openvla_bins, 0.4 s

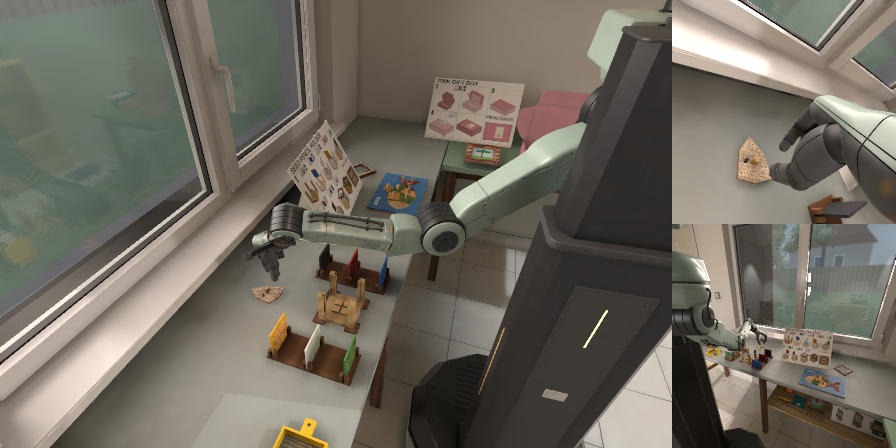R -179 130 1018, 4 81 59, -53 -49 69, 11, tips 20 35 149, 20 78 150, 8 52 90, -13 48 80. Base. Camera 779, -2 -81 -59

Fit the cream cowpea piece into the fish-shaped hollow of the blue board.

118 158 140 128 122 126 25 128 128 128 128 128 128 128 128 128 128 128 128 128 128 128
